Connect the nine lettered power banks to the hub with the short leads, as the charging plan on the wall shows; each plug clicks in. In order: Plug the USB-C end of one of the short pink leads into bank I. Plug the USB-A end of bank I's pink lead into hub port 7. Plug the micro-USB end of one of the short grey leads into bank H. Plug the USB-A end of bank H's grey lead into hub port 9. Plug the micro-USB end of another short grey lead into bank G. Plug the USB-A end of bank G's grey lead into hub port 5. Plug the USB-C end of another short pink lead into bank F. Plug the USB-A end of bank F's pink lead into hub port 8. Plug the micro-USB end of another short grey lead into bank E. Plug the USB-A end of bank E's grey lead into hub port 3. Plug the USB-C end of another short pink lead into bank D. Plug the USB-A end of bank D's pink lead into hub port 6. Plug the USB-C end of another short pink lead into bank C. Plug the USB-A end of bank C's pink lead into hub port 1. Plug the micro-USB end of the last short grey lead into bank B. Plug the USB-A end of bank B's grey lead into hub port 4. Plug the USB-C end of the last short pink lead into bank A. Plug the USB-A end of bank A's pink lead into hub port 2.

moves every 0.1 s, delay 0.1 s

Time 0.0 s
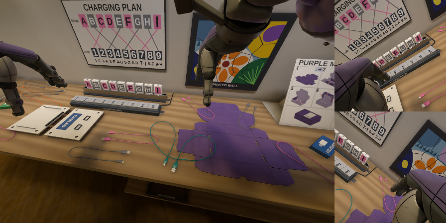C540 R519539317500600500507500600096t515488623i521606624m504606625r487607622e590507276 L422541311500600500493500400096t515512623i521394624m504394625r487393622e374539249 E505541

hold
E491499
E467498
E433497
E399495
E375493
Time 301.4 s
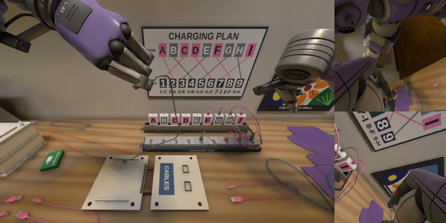C532 R594549334560580492526489596014t515526624i515567625m506543574r490540566e611516259 L488518303561567542443500582004t517467607i519441607m506455563r490457556e393515270 E500533

L532460531513491483500e516497515
L537464533514490483500
L539465533515489484500
L539465533515489484500
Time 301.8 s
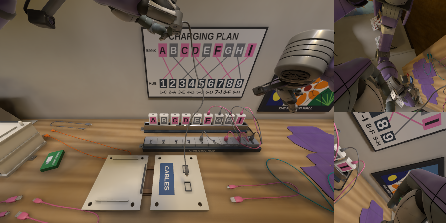C532 R594549334560580492526489596014t515526624i515567625m506543574r490540566e611516259 L501500317567543560433499575004t518467607i518441607m506455563r490457556e399513276 E500533

L539465534516490484500e525489514
L536470530515491486500
L528477523512493490500
L519485515508495493500
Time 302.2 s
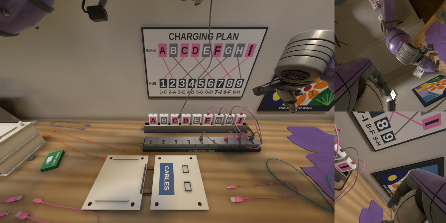C532 R594550334560580492526489596014t515526624i515567625m506543574r490540566e611516259 L516484331564515575424500565004t518467607i518441607m506455563r490457556e409509282 E500533

L508493507
L503498502502499499500t501491495i502507496
Lt500494497i501505498
L500501500t500495498i501504499
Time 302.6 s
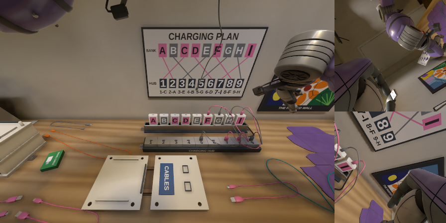C532 R594550334560580492526489596014t515526624i515567625m506543574r490540566e611516259 L521480335561506579421500561004t518467607i518441607m506455563r490457556e414508284 E500533

hold
hold
Li500504498r500500501
hold
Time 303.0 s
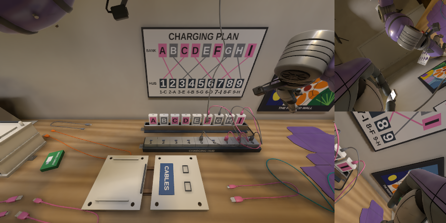C532 R594550334560580492526489596014t515526624i515567625m506543574r490540566e611516259 L521480335561505579421500561004t517467607i519441608m506455563r490457556e413508284 E500533

hold
hold
hold
hold
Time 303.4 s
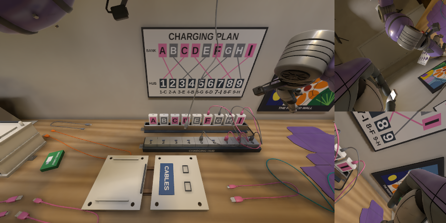C532 R594550334560580492526489596014t515526624i515567625m506543574r490540566e611516259 L521480335561505579421500561004t517467607i518441608m506455563r490457557e413508284 E500533

hold
hold
hold
hold
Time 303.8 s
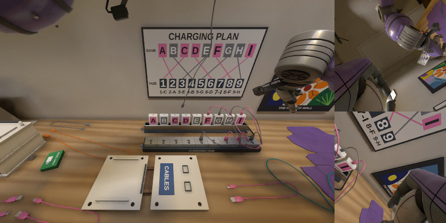C532 R594550334560580492526489596014t515526624i515567625m506543574r490540566e611516259 L521480335561505579421500561004t517467607i518441608m506455563r490457557e413508284 E500533

hold
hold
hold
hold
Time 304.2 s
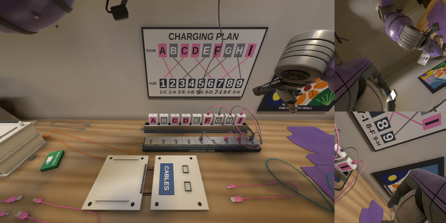C532 R594550334560580492526489596014t515526624i515567625m506543574r490540566e611516259 L521480335561505579421500561004t517467607i518441608m506455563r490457557e413508284 E500533

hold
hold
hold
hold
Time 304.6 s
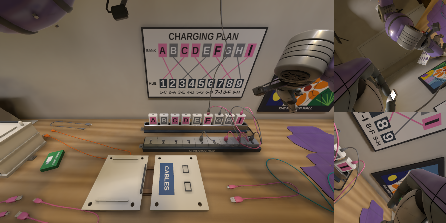C532 R594550334560580492526489596014t515526624i515567625m506543574r490540566e611516259 L521480335561505579421500561004t517467607i518441608m506455563r490457557e413508284 E500533

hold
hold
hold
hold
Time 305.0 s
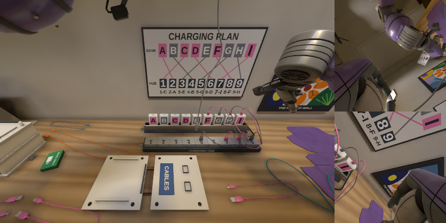C532 R594550334560580492526489596014t515526624i515567625m506543574r490540566e611516259 L521480335561505579421500561004t517467607i518441608m506455563r490457557e413508284 E500533

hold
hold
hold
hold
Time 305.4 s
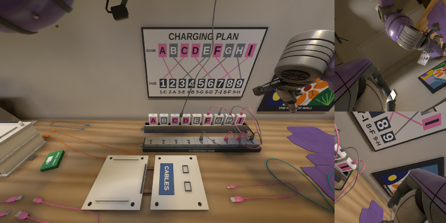C532 R594550334560580492526489596014t515526624i515567625m506543574r490540566e611516259 L521480335561505579421500561004t517467607i518441608m506455563r490457557e413508284 E500533

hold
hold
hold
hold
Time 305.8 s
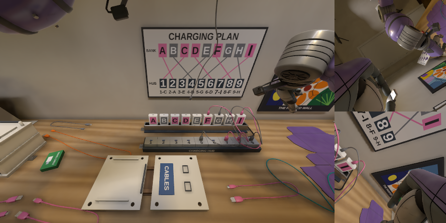C532 R594550334560580492526489596014t515526624i515567625m506543574r490540566e611516259 L521480335561505579421500561004t517467607i518441608m506455563r490457557e413508284 E500533

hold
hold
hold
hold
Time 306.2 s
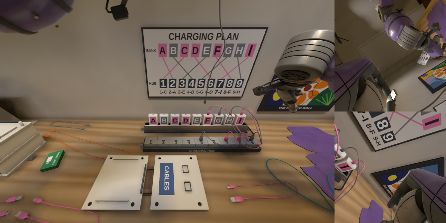C532 R594550334560580492526489596014t515526624i515567625m506543574r490540566e611516259 L521480335561505579421500561004t517467607i518441608m506455563r490457557e413508284 E500533

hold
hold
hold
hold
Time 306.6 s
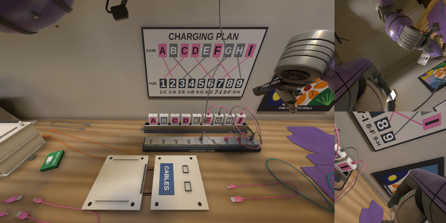C532 R594550334560580492526489596014t515526624i515567625m506543574r490540566e611516259 L521480335561505579421500561004t517467607i518441608m506455563r490457557e413508284 E500533

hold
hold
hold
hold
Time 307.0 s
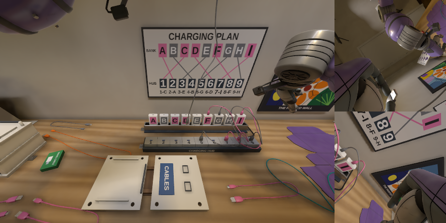C532 R594550334560580492526489596014t515526624i515567625m506543574r490540566e611516259 L521480335561505579421500561004t517467607i518441608m506455563r490457557e413508284 E500533

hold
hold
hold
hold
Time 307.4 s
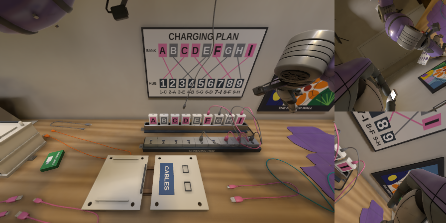C532 R594550334560580492526489596014t515526624i515567625m506543574r490540566e611516259 L521480335561505579421500561004t517467607i518441608m506455563r490457557e413508284 E500533

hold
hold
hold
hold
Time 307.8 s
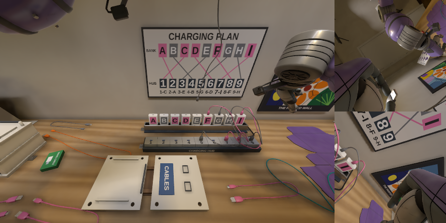C532 R594550334560580492526489596014t515526624i515567625m506543574r490540566e611516259 L521480335561505579421500561004t517467607i518441608m506455563r490457557e413508284 E500533

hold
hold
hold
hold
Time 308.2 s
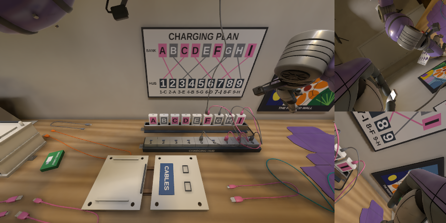C532 R594550334560580492526489596014t515526624i515567625m506543574r490540566e611516259 L521480335561505579421500561004t517467607i518441608m506455563r490457557e413508284 E500533

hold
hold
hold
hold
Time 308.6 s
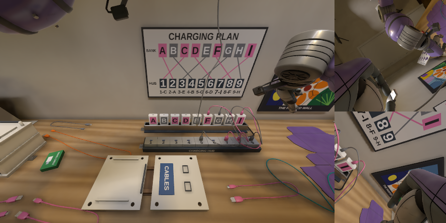C532 R594550334560580492526489596014t515526624i515567625m506543574r490540566e611516259 L521480335561505579421500561004t517467607i518441608m506455563r490457557e413508284 E500533

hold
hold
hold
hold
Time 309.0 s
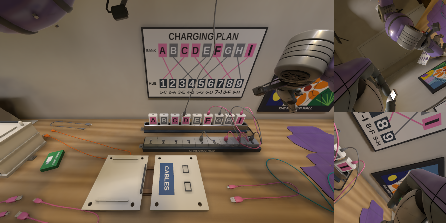C532 R594550334560580492526489596014t515526624i515567625m506543574r490540566e611516259 L521480335561505579421500561004t517467607i518441608m506455563r490457557e413508284 E500533

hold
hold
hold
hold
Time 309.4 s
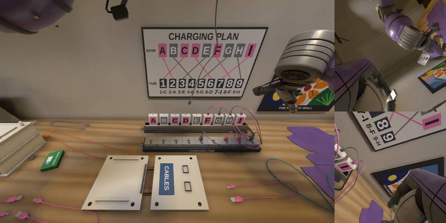C532 R594550334560580492526489596014t515526624i515567625m506543574r490540566e611516259 L521480335561505579421500561004t517467607i518441608m506455563r490457557e413508284 E500533

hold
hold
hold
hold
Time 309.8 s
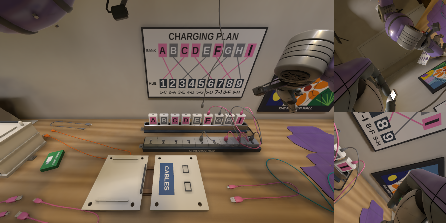C532 R594550334560580492526489596014t515526624i515567625m506543574r490540566e611516259 L521480335561505579421500561004t517467607i518441608m506455563r490457557e413508284 E500533

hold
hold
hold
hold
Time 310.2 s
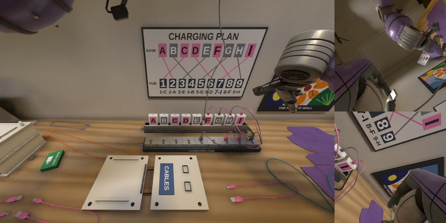C532 R594550334560580492526489596014t515526624i515567625m506543574r490540566e611516259 L521480335561505579421500561004t517467607i518441608m506455563r490457557e413508284 E500533

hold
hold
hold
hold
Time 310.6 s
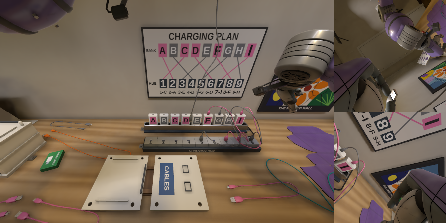C532 R594550334560580492526489596014t515526624i515567625m506543574r490540566e611516259 L521480335561505579421500561004t517467607i518441608m506455563r490457557e413508284 E500533

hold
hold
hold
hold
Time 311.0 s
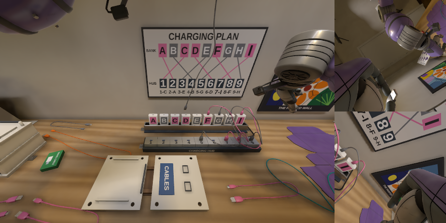C532 R594550334560580492526489596014t515526624i515567625m506543574r490540566e611516259 L521480335561505579421500561004t517467607i518441608m506455563r490457557e413508284 E500533

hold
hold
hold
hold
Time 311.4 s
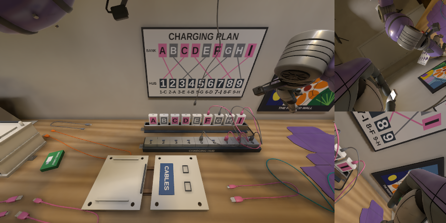C532 R594550334560580492526489596014t515526624i515567625m506543574r490540566e611516259 L521480335561505579421500561004t517467607i518441608m506455563r490457557e413508284 E500533

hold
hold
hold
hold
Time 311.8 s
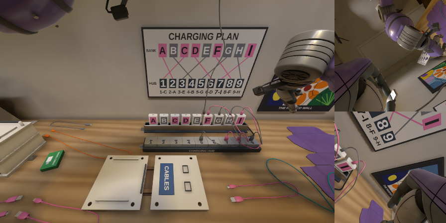C532 R594550334560580492526489596014t515526624i515567625m506543574r490540566e611516259 L521480335561505579421500561004t517467607i518441608m506455563r490457557e413508284 E500533

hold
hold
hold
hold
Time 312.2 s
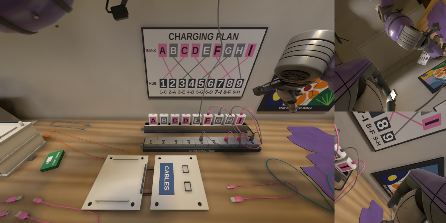C532 R594550334560580492526489596014t515526624i515567625m506543574r490540566e611516259 L521480335561505579421500561004t517467607i518441608m506455563r490457557e413508284 E500533

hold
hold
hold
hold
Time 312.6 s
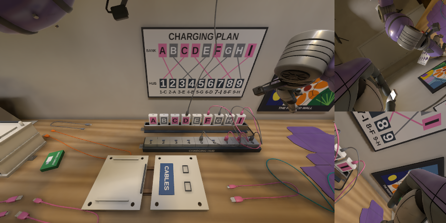C532 R594550334560580492526489596014t515526624i515567625m506543574r490540566e611516259 L521480335561505579421500561004t517467607i518441608m506455563r490457557e413508284 E500533

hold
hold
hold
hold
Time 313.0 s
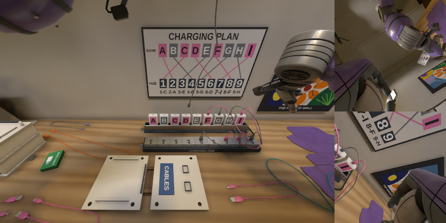C532 R594550334560580492526489596014t515526624i515567625m506543574r490540566e611516259 L521480335561505579421500561004t517467607i518441608m506455563r490457557e413508284 E500533

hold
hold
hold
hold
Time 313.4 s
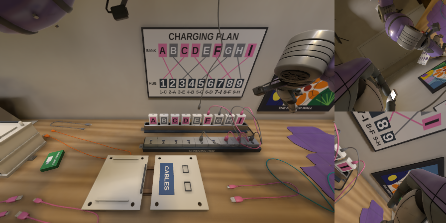C532 R594550334560580492526489596014t515526624i515567625m506543574r490540566e611516259 L521480335561505579421500561004t517467607i518441608m506455563r490457557e413508284 E500533

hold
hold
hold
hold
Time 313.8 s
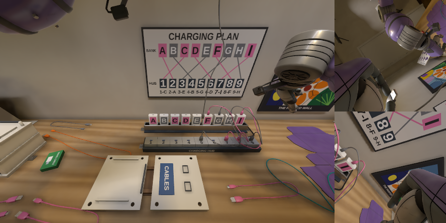C532 R594550334560580492526489596014t515526624i515567625m506543574r490540566e611516259 L521480335561505579421500561004t517467607i518441608m506455563r490457557e413508284 E500533

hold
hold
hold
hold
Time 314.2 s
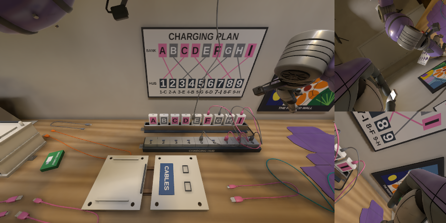C532 R594550334560580492526489596014t515526624i515567625m506543574r490540566e611516259 L521480335561505579421500561004t517467607i518441608m506455563r490457557e413508284 E500533

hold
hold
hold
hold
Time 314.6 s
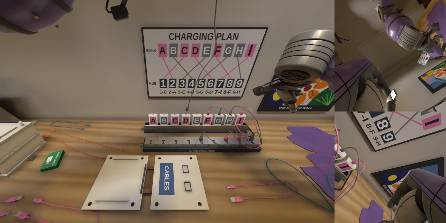C532 R594550334560580492526489596014t515526624i515567625m506543574r490540566e611516259 L521480335561505579421500561004t517467607i518441608m506455563r490457557e413508284 E500533

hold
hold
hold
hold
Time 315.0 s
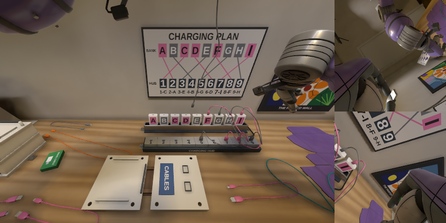C532 R594550334560580492526489596014t515526624i515567625m506543574r490540566e611516259 L521480335561505579421500561004t517467607i518441608m506455563r490457557e413508284 E500533

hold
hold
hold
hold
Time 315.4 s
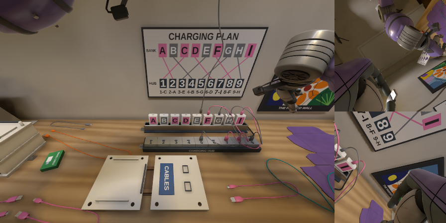C532 R594550334560580492526489596014t515526624i515567625m506543574r490540566e611516259 L521480335561505579421500561004t517467607i518441608m506455563r490457557e413508284 E500533

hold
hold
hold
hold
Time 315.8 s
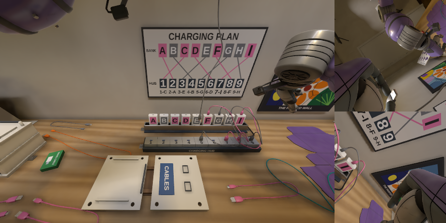C532 R594550334560580492526489596014t515526624i515567625m506543574r490540566e611516259 L521480335561505579421500561004t517467607i518441608m506455563r490457557e413508284 E500533

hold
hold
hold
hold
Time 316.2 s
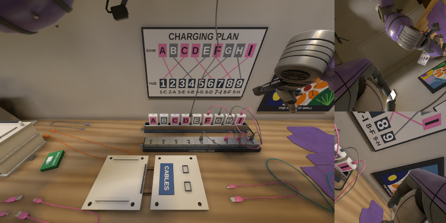C532 R594550334560580492526489596014t515526624i515567625m506543574r490540566e611516259 L521480335561505579421500561004t517467607i518441608m506455563r490457557e413508284 E500533

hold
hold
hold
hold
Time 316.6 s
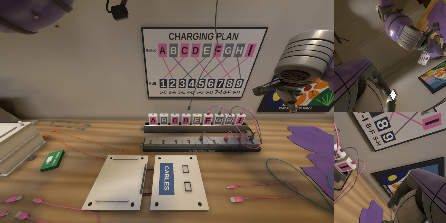C532 R594550334560580492526489596014t515526624i515567625m506543574r490540566e611516259 L521480335561505579421500561004t517467607i518441608m506455563r490457557e413508284 E500533

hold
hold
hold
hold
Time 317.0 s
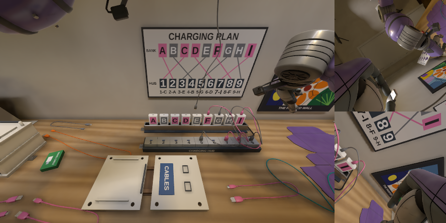C532 R594550334560580492526489596014t515526624i515567625m506543574r490540566e611516259 L521480335561505579421500561004t517467607i518441608m506455563r490457557e413508284 E500533

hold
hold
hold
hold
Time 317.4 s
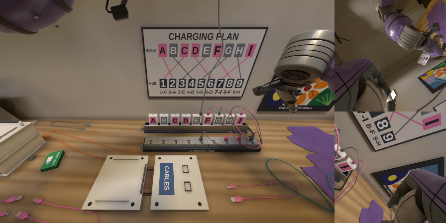C532 R594550334560580492526489596014t515526624i515567625m506543574r490540566e611516259 L521480335561505579421500561004t517467607i518441608m506455563r490457557e413508284 E500533

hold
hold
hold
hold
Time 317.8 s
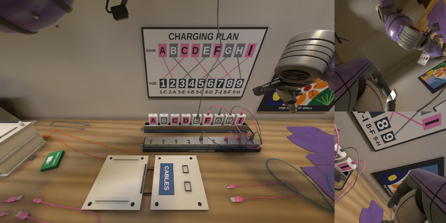C532 R594550334560580492526489596014t515526624i515567625m506543574r490540566e611516259 L521480335561505579421500561004t517467607i518441608m506455563r490457557e413508284 E500533

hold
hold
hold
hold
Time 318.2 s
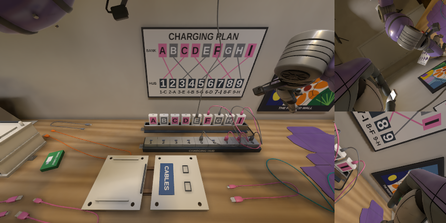C532 R594550334560580492526489596014t515526624i515567625m506543574r490540566e611516259 L521480335561505579421500561004t517467607i518441608m506455563r490457557e413508284 E500533

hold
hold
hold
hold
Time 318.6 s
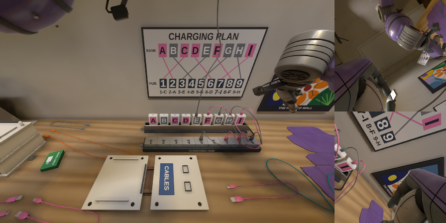C532 R594550334560580492526489596014t515526624i515567625m506543574r490540566e611516259 L521480335561505579421500561004t517467607i518441608m506455563r490457557e413508284 E500533

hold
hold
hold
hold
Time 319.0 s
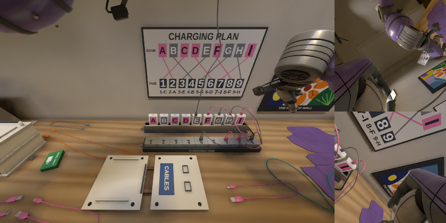C532 R594550334560580492526489596014t515526624i515567625m506543574r490540566e611516259 L521480335561505579421500561004t517467607i518441608m506455563r490457557e413508284 E500533

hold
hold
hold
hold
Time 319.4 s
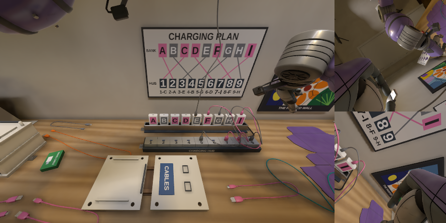C532 R594550334560580492526489596014t515526624i515567625m506543574r490540566e611516259 L521480335561505579421500561004t517467607i518441608m506455563r490457557e413508284 E500533

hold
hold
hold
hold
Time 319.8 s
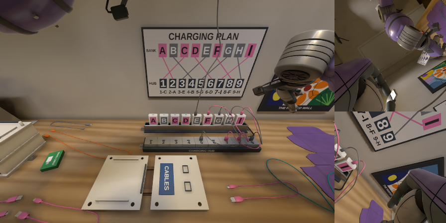C532 R594550334560580492526489596014t515526624i515567625m506543574r490540566e611516259 L521480335561505579421500561004t517467607i518441608m506455563r490457557e413508284 E500533

R489501499500500499500
R476501497499501498500
R459502496498501496500
R446503495498502495500e468484534
